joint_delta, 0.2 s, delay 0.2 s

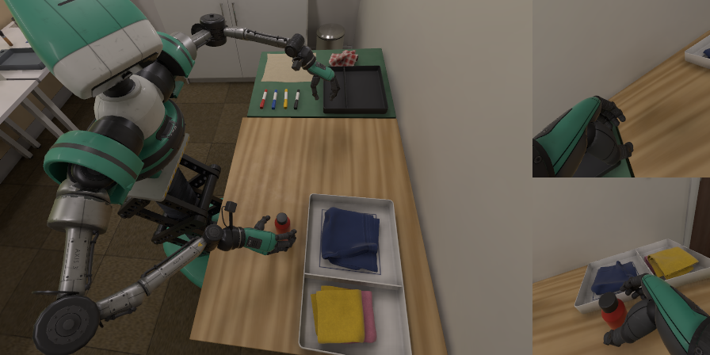R joints 55 78 -90 131 -17 -36 155, 441 -157 108, 34 71 -62, 90 -43 0, 80, tips 15 0 125, 21 95 126, 4 95 125, -12 95 121, -28 96 107. L joints 56 77 -54 100 74 -46 23, 555 372 176, 7 -14 -99, -100 4 -7, 39, tips 15 -20 124, 21 -74 125, 4 -74 126, -13 -75 122, -27 -76 110. Torso joints 253. Base. Camera 530 -492 876, -17 55 -82, 98 15 -10

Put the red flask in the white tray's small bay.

R524468467480495486508493t500503499i500495500m500496500r500497500l500498501 L501501500500501499500500t500501500i500501500m500501500r500500500l500500500 B500500500
